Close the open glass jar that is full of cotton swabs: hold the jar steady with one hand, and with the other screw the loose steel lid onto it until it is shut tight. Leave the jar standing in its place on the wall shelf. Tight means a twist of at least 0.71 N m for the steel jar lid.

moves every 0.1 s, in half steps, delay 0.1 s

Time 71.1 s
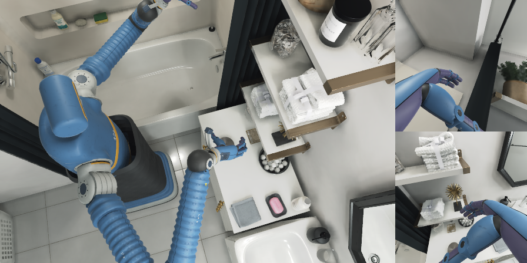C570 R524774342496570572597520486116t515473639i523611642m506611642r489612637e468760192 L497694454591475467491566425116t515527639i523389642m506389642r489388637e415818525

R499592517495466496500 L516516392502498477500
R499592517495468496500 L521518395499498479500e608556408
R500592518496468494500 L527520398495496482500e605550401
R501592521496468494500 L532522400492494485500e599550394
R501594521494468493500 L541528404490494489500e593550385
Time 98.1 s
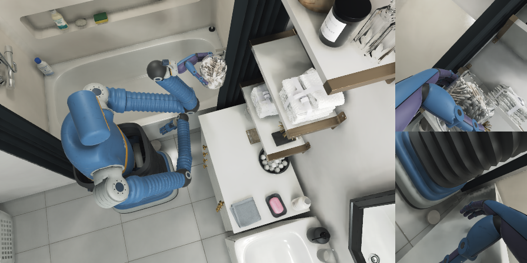C570 R437999441488596524410499457116t515473639i523611642m506611642r489612638e468925328 L512754408587500451451500413103t515517642i522399643m505398643r489397638e481871426

R499538497e495554497 L498536495t502460504m501514500e509548477
R498536499e496554498 L497536496e509546480
R498538499e496556498 L497538496e509548480
R500542500500500500500e496556500 L497540496e509550476
R498544499e494556499 L497540496500500500500e510548474
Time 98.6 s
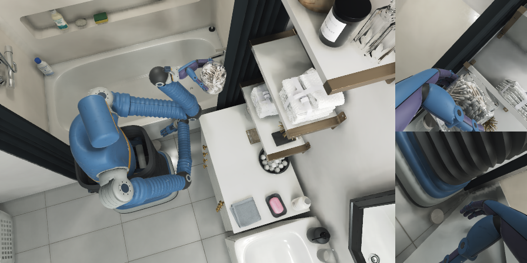C570 R437999441488596524410499456116t515473639i523611642m506611642r489612638e467940327 L512766407587500451451500413103t514517642i522399643m506398643r489397638e484883420

R498540499e496556498 L497536496e511546477
R501538498e497556496 L497536496e510546474
R498498499e498498504 L504496497t505460504m501514499
Lt503454503i499527500m500514499r501506500
hold
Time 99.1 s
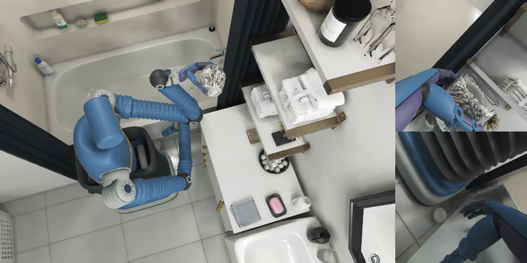C570 R437999441487596524410499456116t515473639i523611642m506611642r489612638e467948326 L512770407587501451451499413103t514517642i523399643m506398643r489397638e487887417

R502496501
hold
hold
hold
hold
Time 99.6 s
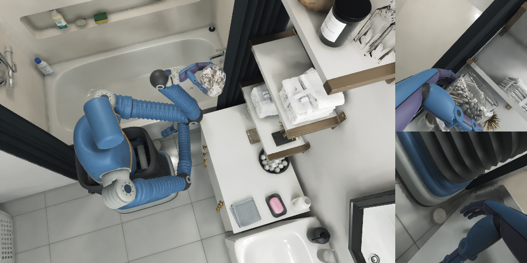C570 R437999441488596524410499457116t515473639i523611642m506611642r489612638e467948326 L512770407587500451451499413103t513515642i523398643m505397642r489396637e486888417

hold
hold
hold
hold
hold
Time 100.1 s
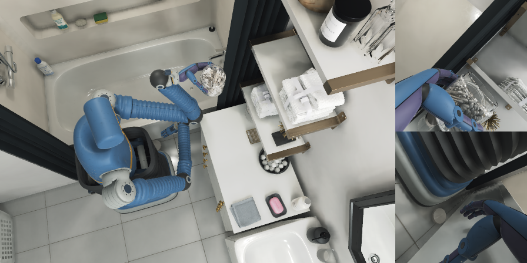C570 R437999441487596524410499456116t515473639i523611642m506611642r489612638e467948326 L512770407587500451451499413103t513515642i523397643m505396642r489396637e486888417

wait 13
R498500499 L498490499e499500515
R496502500 L498478499e505486531
R496506500 L496458500e510464549
R491510500 L495446502e512448563
R489516499 L495432502e511432579
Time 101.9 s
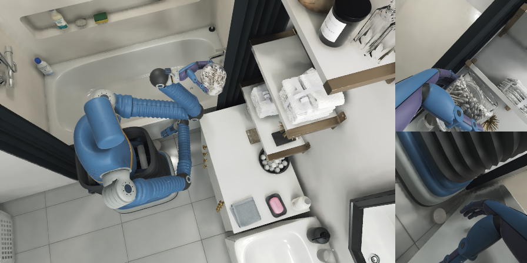C570 R437999441487596524410499456116t515473639i523611642m506611642r489612638e466949326 L512767408587500451451499413103t513515642i523397643m505396642r489396637e488883423

R485524499 L495426502e508422590
R486526502 L495422502e503416592
R482530500 L496422505e496418591
R483532499 L496422503e490416591
R483532499 L495422502501500498500e485416583
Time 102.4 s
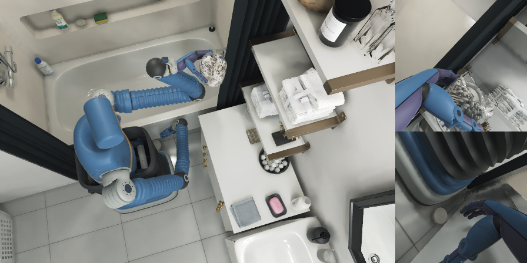C570 R433999441487596524410499456116t515473639i523611642m506611642r489612638e462950329 L511748409587500451451499413103t513515642i523397643m505396642r489396637e490860445

R482528500 L495422502e480418579
R487522500501500498500 L496422500e475418577
R489518499 L495428502e473426567
R491512500 L495438502e475440552
R494508499 L496456498e479460539
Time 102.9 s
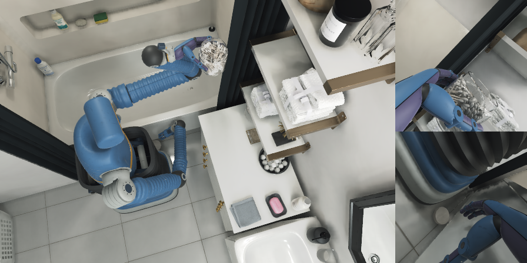C570 R429999442488596524410500456116t515473639i523611642m506611642r489612638e458952331 L511729410588500452452500412103t513515642i523397643m505396642r489396637e484835465

R496504498 L497472496e484478528
R498500499 L497482496e491494518
hold
L499496497
hold
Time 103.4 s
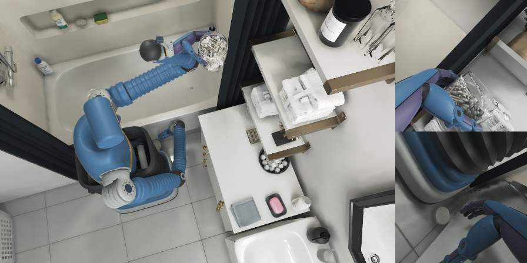C570 R428999442488596524410500457116t515473639i523611642m506611642r489612638e457952331 L510723411587500451451500413103t513515642i523397643m505396642r489396637e481827470

hold
hold
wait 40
R498500499e490508502 L497494496
R498506499e485518499
R496512498e485526499 L496492494e503508499
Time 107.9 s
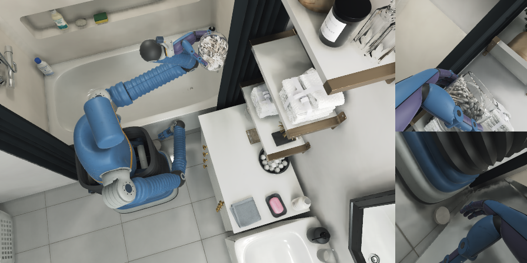C570 R428999442488596524410500457116t515473639i523611642m506611642r489612638e457953331 L510723411587500451451500413103t513515642i523397643m505396642r489396637e481827470

R498516499e487528498 L496492494e504506497
R498518499e489532499 L495492496e505508498
R498524499e490538498 Le505508498
R498528499e492544498 Le506508496
R498530499e493548497 L495492496e507508494
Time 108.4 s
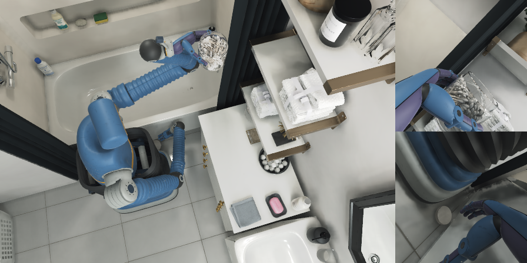C570 R427999441488596524410499456116t515473639i523611642m506611642r489612638e453964330 L510723411587500451451500413103t513515642i523397643m505396642r489396637e483827469

R501532498500500500500e495550497 L495490496501500498500e507508494
R499536497e495554497 Le507508494
R500538500e496556498 L495492496e507510494
R499540502e496558498 Le505510494
R500540500e496558498 Le505510494
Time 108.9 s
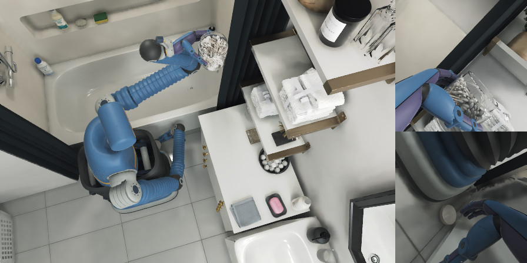C570 R427999441487596524410499456116t515473639i523611642m506611642r489612638e452975329 L510723411587500451451500413103t513515642i523397643m505396642r489396637e484828467

R498542499e496558498 Le506512492
R500540500e498556499 Le504512491
R500540500e498556499 Le503514493
R500538500e499556497 Le503514493
R500536500e499556497 Le503514493
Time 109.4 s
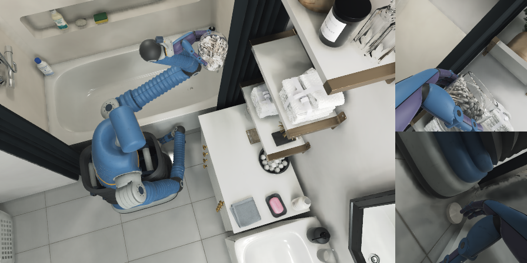C570 R427999441487596524410499456116t515473639i523611642m506611642r489612638e451991328 L510722411587500451451500413103t513515642i523397643m505396642r489396637e485828464

R502534501e502556496 L497496496e503516495
R502530501e502554496 Le501516494
R502526501e501548498 Le503516495
R502522501e501538498 L497494496e502514496
R503520499e500530500 L497496496e504514497
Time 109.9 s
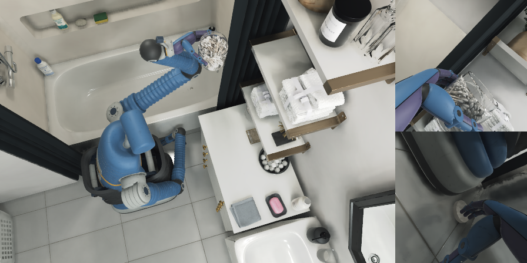C570 R427999442487596524410499456116t515473639i523611642m506611642r489612638e452999326 L510723411587500451451500413103t513515642i523397643m505396642r489396637e484830461

R503516499e500524500 Le503516499
R502510501e499518502
R502504501e497512501 L499498497
R502500501
hold
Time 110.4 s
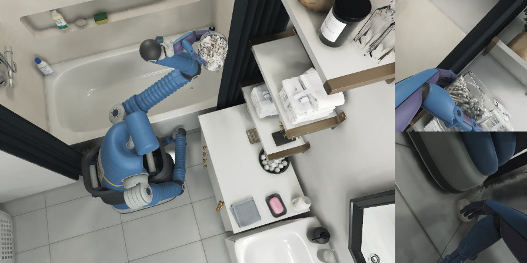C570 R428999442488596524410499456116t515473639i523611642m506611642r489612638e452999326 L510723411587500451451500413103t513515642i523397643m505396642r489396637e484831460

hold
hold
hold
hold
hold
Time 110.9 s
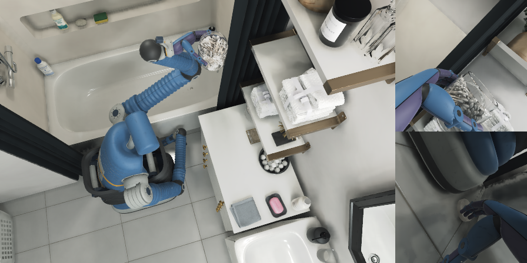C570 R428999442488596524410499456116t515473639i523611642m506611642r489612638e452999326 L510723411587500451451500413103t513515642i523397643m505396642r489396637e484831460

hold
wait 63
Re521492501
Re552480507
Re570468511
Re572462517
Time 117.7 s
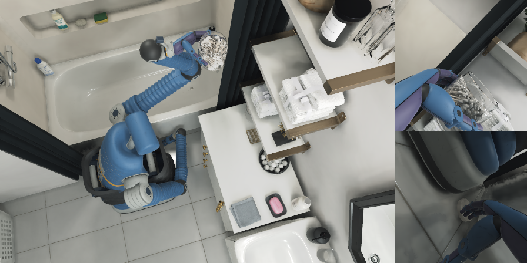C570 R428999442488596524410500457116t515473639i523611642m506611642r489612638e457999327 L510723411587500451451500413103t513515642i523397643m505396642r489396637e484831460

R500496500502500501500e570460520
R500496500e566458525
Re564456528
Re560454533
Re553452537
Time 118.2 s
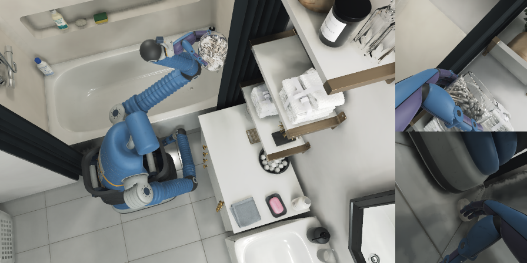C570 R428999442488596525410500457116t515473639i523611642m506611642r489612638e476999332 L510723411587500451451500413103t513515642i523397643m505396642r489396637e484831460

Re550450539
Re546448544
Re540448546
Re535448548
Re530448548
